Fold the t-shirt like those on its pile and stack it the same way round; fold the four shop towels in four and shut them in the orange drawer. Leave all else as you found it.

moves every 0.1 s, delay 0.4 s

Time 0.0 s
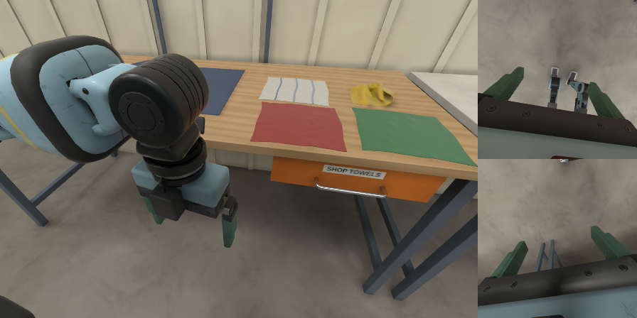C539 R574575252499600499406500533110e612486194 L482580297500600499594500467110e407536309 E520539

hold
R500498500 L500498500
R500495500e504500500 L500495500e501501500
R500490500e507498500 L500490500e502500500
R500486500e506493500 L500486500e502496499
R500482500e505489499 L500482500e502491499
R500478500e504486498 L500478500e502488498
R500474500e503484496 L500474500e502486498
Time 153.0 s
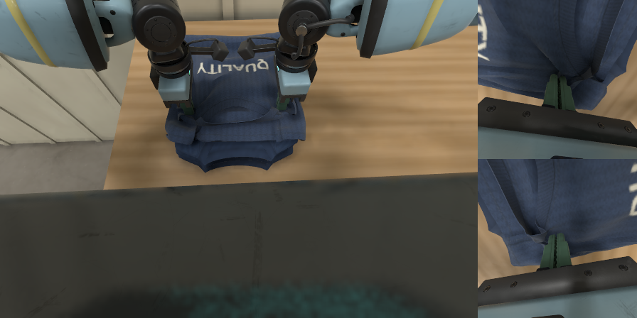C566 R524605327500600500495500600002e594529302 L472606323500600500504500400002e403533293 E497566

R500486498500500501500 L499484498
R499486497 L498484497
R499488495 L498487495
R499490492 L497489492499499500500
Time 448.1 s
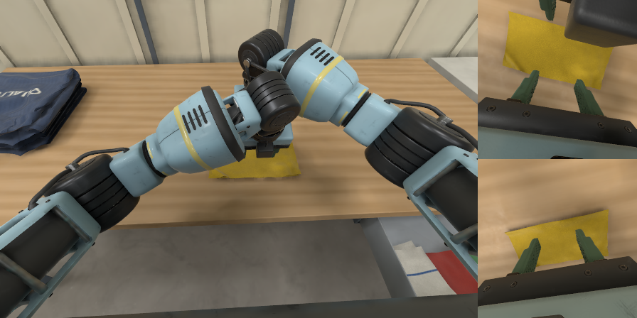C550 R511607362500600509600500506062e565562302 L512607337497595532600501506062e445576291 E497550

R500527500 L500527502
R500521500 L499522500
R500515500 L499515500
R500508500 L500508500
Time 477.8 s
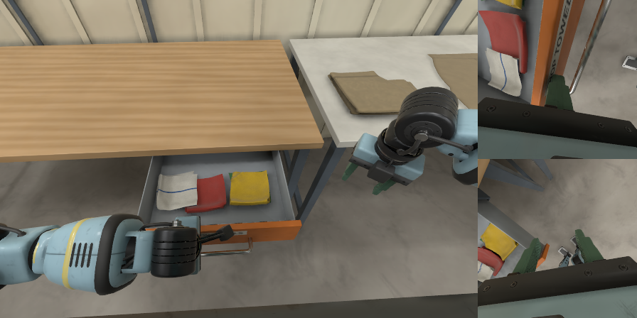C550 R571611318500599510585506448060e632560266 L473645296498592539505539408000e397591269 E497550

L499498520507500501500
L499498520508500500500
L499498520508500500500
L499497521508500500500
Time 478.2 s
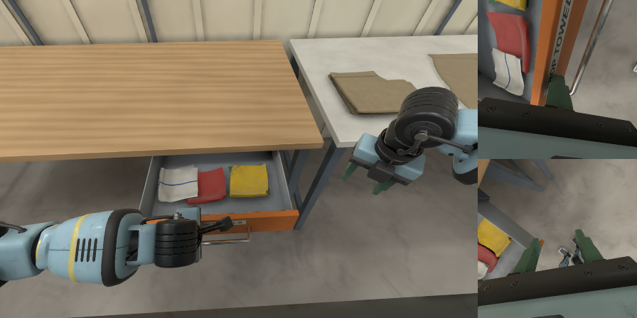C550 R571611318500599510585506448060e632560266 L472645304497589545506545411000e398591270 E497550

L499497520507500500500
L499497520507499500500
L499497520508499500500e502497504
L498497520508500501500
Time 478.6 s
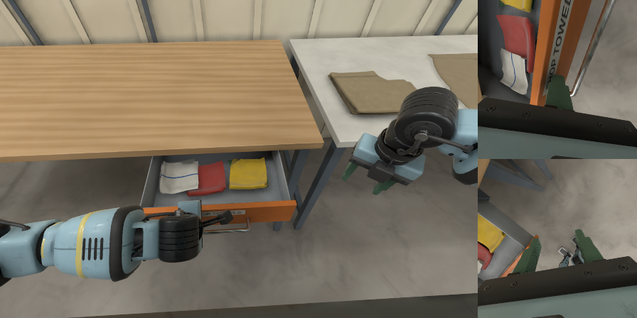C550 R571610318500599510585506448060e632560266 L472645311497584554505554416000e398590271 E497550

L498497520507500501500
L499497520507499500500
L499497520508499500500
L499497520508500500500
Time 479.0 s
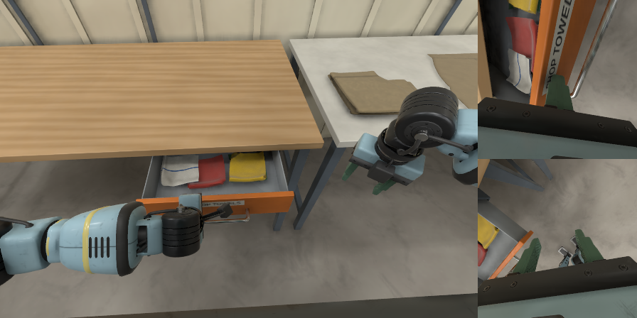C550 R571610318500599510585506448060e632560266 L472645319497579561505561421000e399590271 E497550

L498497520507500500500
L498497520507500500500
L498497520508499501500
L499496520508499501500
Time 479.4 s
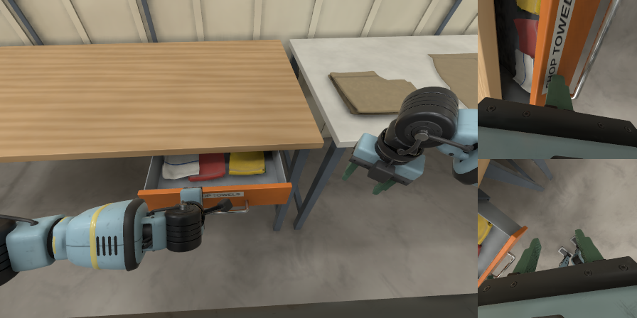C550 R571610318500599510585506448060e633560266 L471645326496573568504568427000e400590272 E497550

L499496520507500500500
L499496520507500500500
L499497520507500500500e505498504
L499497520507499500500
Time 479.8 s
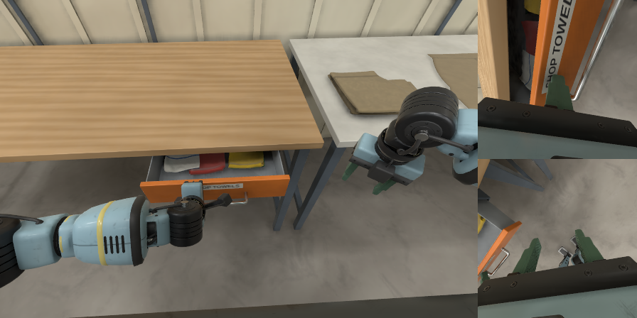C550 R571610318500599510585506448060e632560266 L471646333495566575504575434000e401591272 E497550

L499497519507499500500
L499497519506500500500
L499497519506500500500
L499496519506500500500
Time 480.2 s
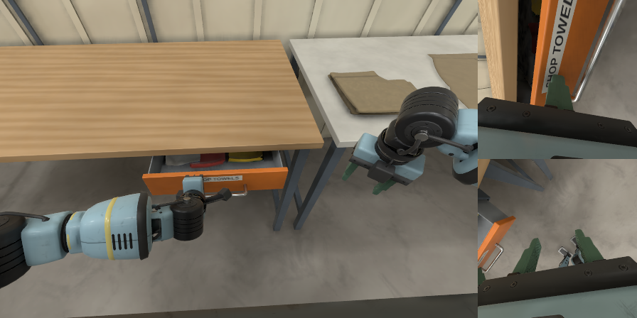C550 R571610318500599510585506448060e633560266 L470646341496560580503580440000e403591273 E497550

L499496519506500500500
L499496519506499500500
L499496519505499501500
L499497516504500501500
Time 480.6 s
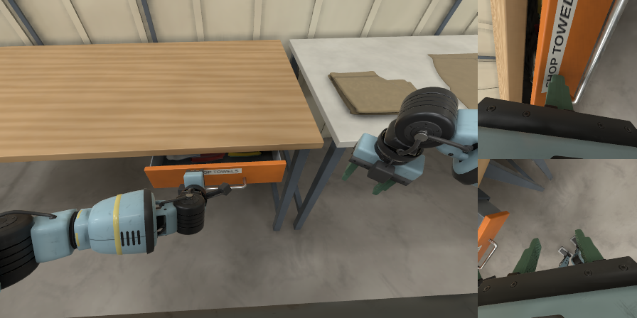C550 R571611318500599510585506448060e633560266 L470646348495553585503585447000e405591274 E497550

L499497512504500500500
L499497507
hold
hold
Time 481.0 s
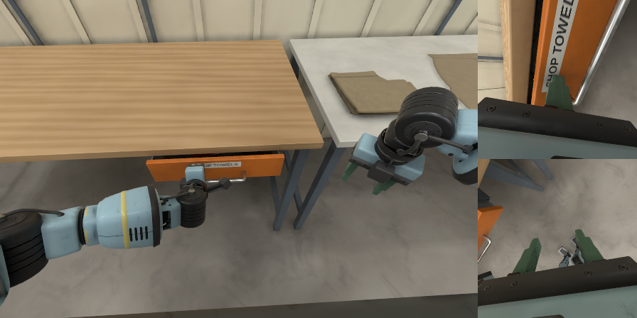C550 R571611318500599510585506448060e632560266 L469646355494548588503588452000e407592275 E497550

L500497504
L499497505
L499497506
L499497507e502496504
L499497507
L499497507
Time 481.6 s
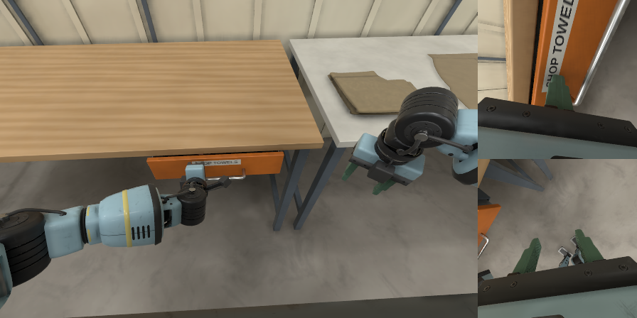C550 R571611318500599510585506448060e632560266 L469646357495546589502589454000e408592275 E497550

L499497506
L499497506
L499497507
L499497507
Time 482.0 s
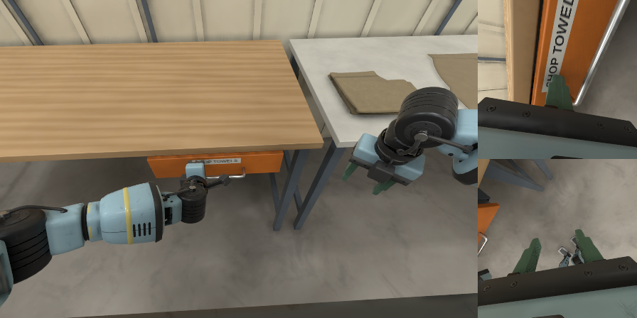C550 R571611318500599510585506448060e632560266 L469646358495546589502589454000e409591276 E497550

L499497506
L499497506
L499497506
L499497507
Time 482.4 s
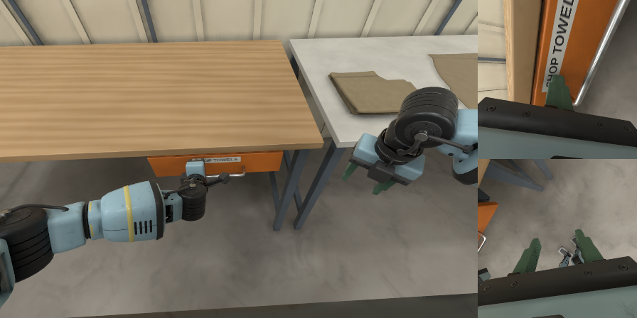C550 R571611318500599510585506448060e632560266 L469646360495546589502589454000e409591277 E497550

L499497507
L499497506
L500497506
L499497506
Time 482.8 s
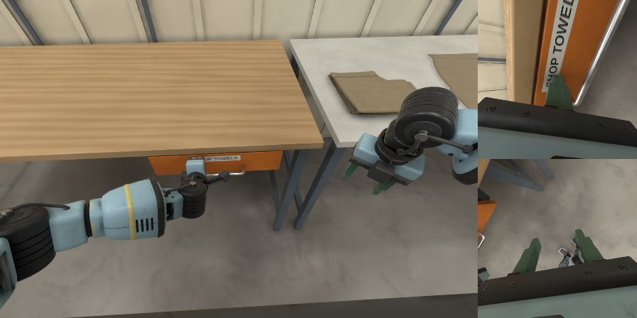C550 R571611318500599510585506448060e632560266 L469646361495546589502589454000e410591277 E497550

L499497506
L499497507
L500497507
L499497508
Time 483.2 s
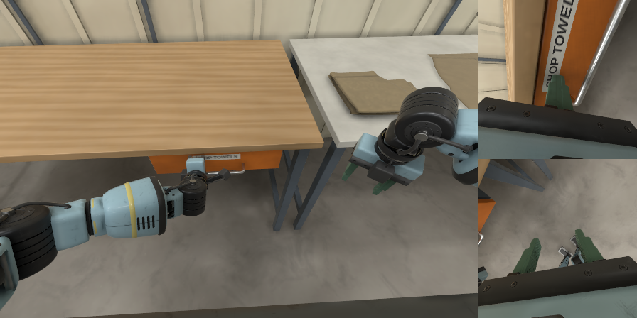C550 R571611318500599510585506448060e632560266 L469646363495546589502589454000e411591277 E497550

L499497509
L500501501500500500500
hold
hold
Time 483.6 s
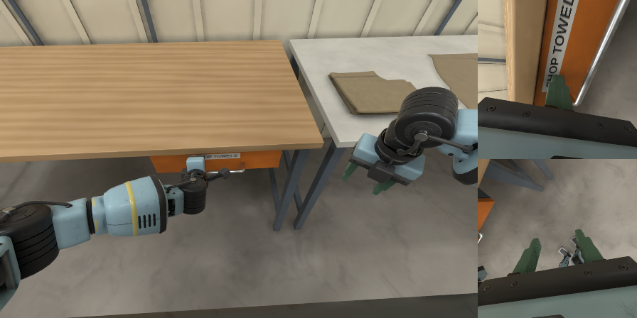C550 R571610318500599510585506448060e632560267 L469646364495546589502589454000e411591278 E497550

hold
hold
hold
L501500493500500500510
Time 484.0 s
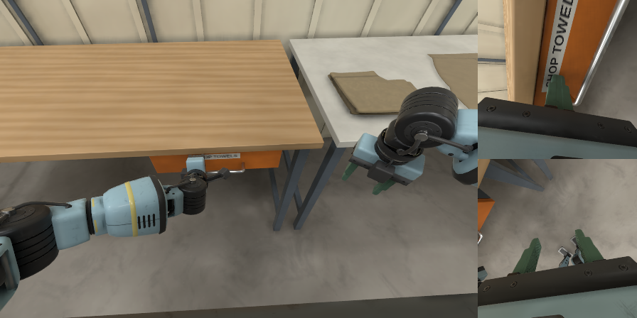C550 R571611318500599510585506448060e632560266 L469646363495546589502589454000e411591277 E497550

L502498484
L502495474
L501492468499500500540
L500490466495499498500e484496494
L496488467491498497500e482492497
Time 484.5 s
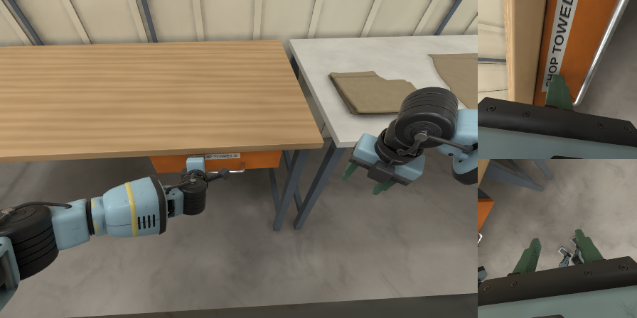C550 R571611318500600510585506448060e632560266 L469646362495546589502589454003e411591277 E497550

L491486470488497496500e479489496
L486484471487497496500e477488494
L483481473487497496500e476485493
L482483474487497496540e476485493
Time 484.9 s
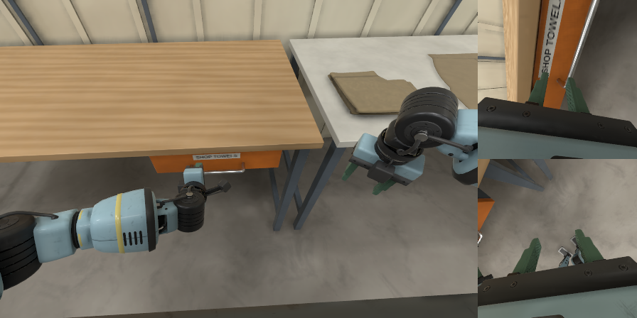C550 R571611318500599510585506448060e633560266 L469643349495549587504587451038e404591274 E497550

L482484478488495495540e480485494
L482486480488492494540
L482486481488491494534
L480486481488491494500
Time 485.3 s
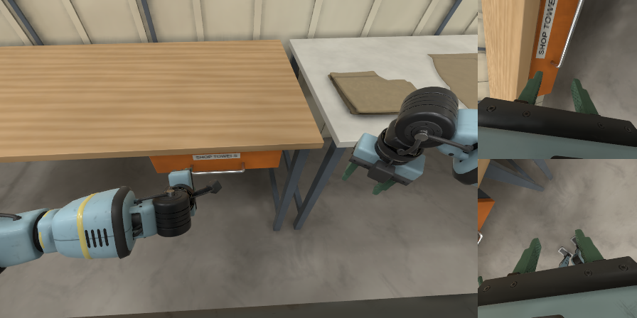C550 R571611318500599510585506448060e633560266 L464636336495564576511576436050e394586271 E497550

L479486482488491493500
L478486483489491493500
L476486483489491494500
L475486483488491494500
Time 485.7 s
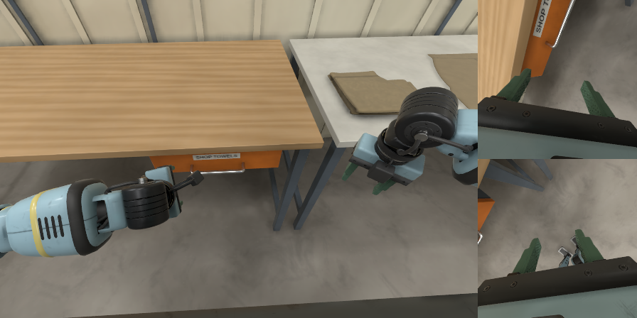C550 R571611318500599510585506448060e632560266 L456629326494577563523562425094e386581268 E497550

L474485484488491494500
L474485486489491494500
L479488489491493495500
L485492492493495496500
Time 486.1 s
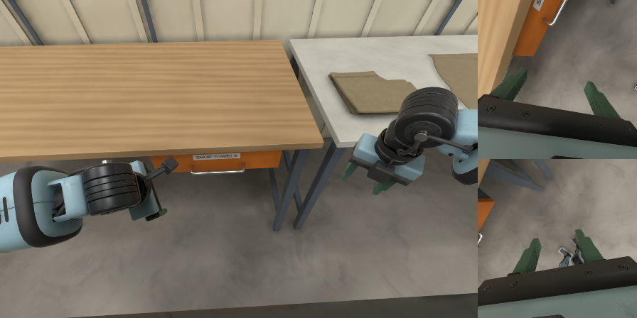C550 R571611318499599510585506448060e632560266 L446623318495588548539546420100e378575263 E497550

L492496496
L497499499499499500500
hold
hold
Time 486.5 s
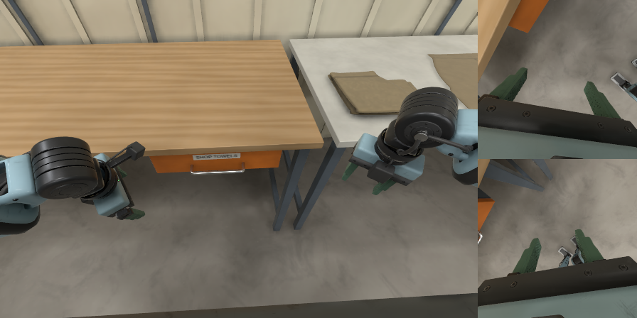C550 R571611318500599510585506448060e633560266 L436616312498595533553529420100e371569256 E497550

E502499
E517491
E546477
E580459
E609445
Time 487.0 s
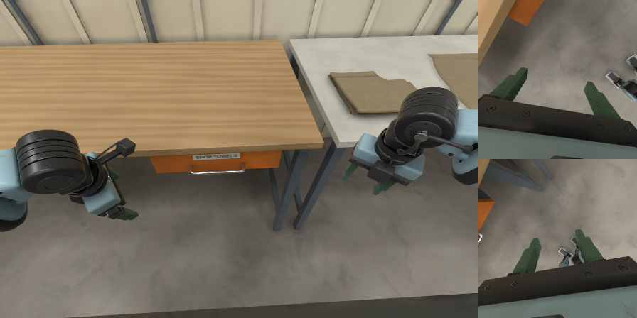C550 R571611318500599510585506448060e632560266 L433615311498596529555525421100e369568254 E497550

E625437
E626436
E610444
E581459
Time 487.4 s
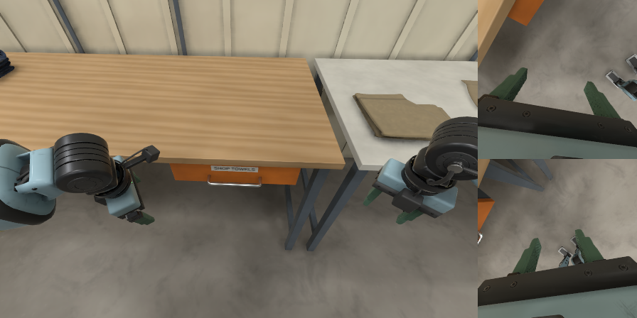C546 R584612305501599510576506435060e637562244 L447617320503596529542525413100e375569274 E506546

hold
hold
hold
hold
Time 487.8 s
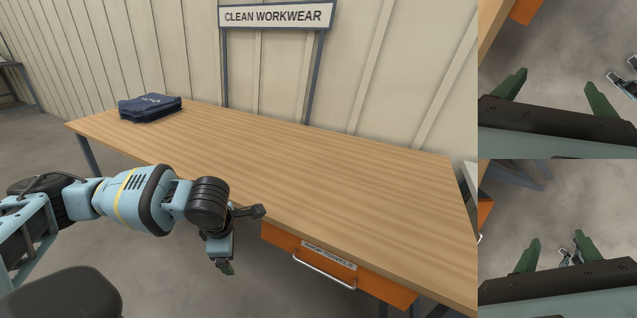C530 R612619251506599508533506406060e626568171 L501623333517596524492525404100e416576329 E537530

hold
hold
hold
hold
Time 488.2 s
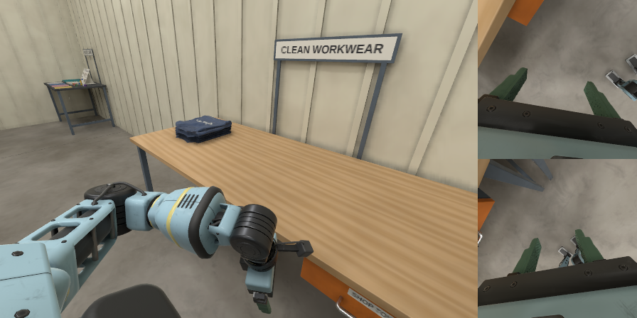C526 R614621233507599507518506402060e616570152 L518625331521596521477525406100e433578341 E546526

hold
hold
hold
hold
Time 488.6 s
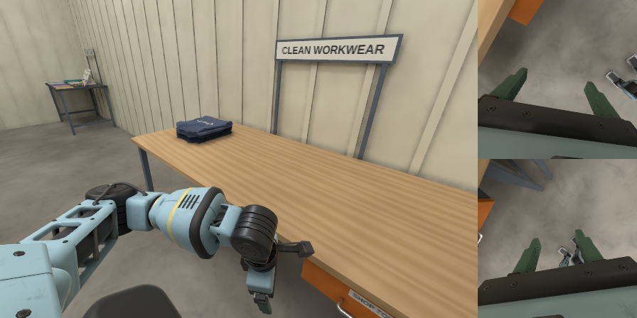C526 R614621233507599507518506402060e616570152 L518625331521596521477525406100e433578341 E546526

hold
hold
hold
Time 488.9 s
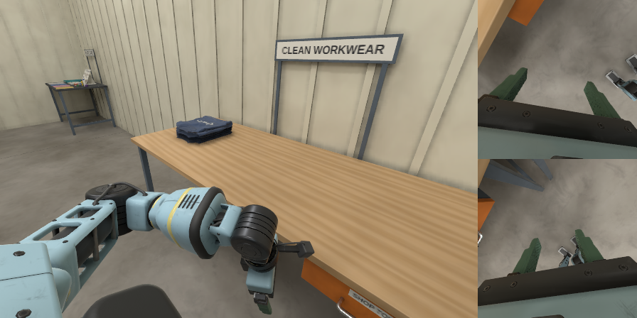C526 R614621233507599507518506402060e616570152 L518625331521596521477525406100e433578341 E546526

hold
hold
hold
hold
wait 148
done
